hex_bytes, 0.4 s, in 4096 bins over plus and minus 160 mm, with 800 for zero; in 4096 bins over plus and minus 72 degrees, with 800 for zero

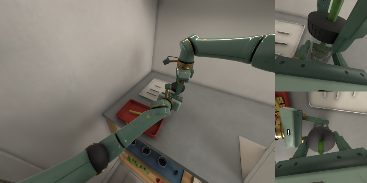R 212 331 428, 0 100 -1, 24 1 97, 69. L 215 395 432, 59 32 74, 78 0 -62, 61. Base. Camera 448, 0 64 77, 100 0 0

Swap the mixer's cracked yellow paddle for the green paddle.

7F580180A7FB8057FD29A800800800800800800894800800800
